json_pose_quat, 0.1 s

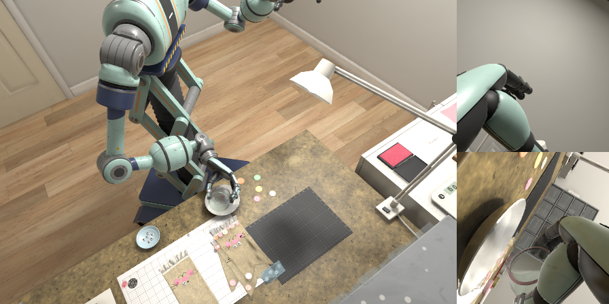R 328 -390 81, 5 -98 -18, 99 7 -9, 63, tips 15 10 125, 21 87 125, 4 89 125, -13 86 122. L 511 44 556, 6 -100 5, -92 -8 -39, 96, tips 15 12 123, 21 -106 124, 4 -106 125, -13 -107 122. Camera 556 -892 1044, -20 58 -79, 97 21 -9
{"right": {"position": [0.328, -0.390, 0.081], "rotation": [0.444, 0.501, 0.581, -0.463], "gripper": 0.063, "thumb": [0.015, 0.010, 0.125], "index": [0.021, 0.087, 0.125], "middle": [0.004, 0.089, 0.125], "ring": [-0.013, 0.086, 0.122]}, "left": {"position": [0.511, 0.044, 0.556], "rotation": [0.380, 0.400, -0.563, 0.616], "gripper": 0.096, "thumb": [0.015, 0.012, 0.123], "index": [0.021, -0.106, 0.124], "middle": [0.004, -0.106, 0.125], "ring": [-0.013, -0.107, 0.122]}}

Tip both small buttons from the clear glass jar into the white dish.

{"right": {"position": [0.330, -0.386, 0.083], "rotation": [0.450, 0.452, 0.581, -0.505], "gripper": 0.048, "thumb": [0.015, 0.039, 0.120], "index": [0.020, 0.069, 0.124], "middle": [0.004, 0.080, 0.124], "ring": [-0.012, 0.082, 0.122]}, "left": {"rotation": [0.380, 0.399, -0.563, 0.616]}}
